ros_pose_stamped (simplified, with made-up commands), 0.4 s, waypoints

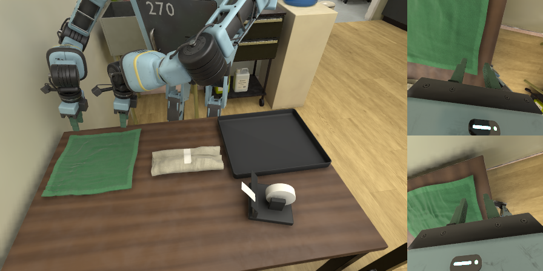R 343 -343 70, 7 -21 -98, -93 -38 1, 38. L 280 -178 74, 9 -21 -97, -93 -37 0, 38. Base. Camera 802 310 623, -68 -22 -70, -29 96 -2
right_pose: {position: {x: 0.3430, y: -0.3434, z: 0.0703}, orientation: {x: 0.824, y: -0.555, z: 0.089, w: 0.066}}
right_gripper: {position: 0.0375}
left_pose: {position: {x: 0.2795, y: -0.1777, z: 0.0742}, orientation: {x: 0.822, y: -0.557, z: 0.097, w: 0.063}}
left_gripper: {position: 0.0383}
base: {forward: 0.0000, left: 0.0000, turn_left: 0.000}

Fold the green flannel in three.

right_pose: {position: {x: 0.3494, y: -0.3447, z: 0.0212}, orientation: {x: 0.829, y: -0.548, z: 0.090, w: 0.065}}
left_pose: {position: {x: 0.2731, y: -0.1818, z: 0.0252}, orientation: {x: 0.827, y: -0.550, z: 0.097, w: 0.063}}
base: {forward: -0.0003, left: 0.0000, turn_left: 0.000}
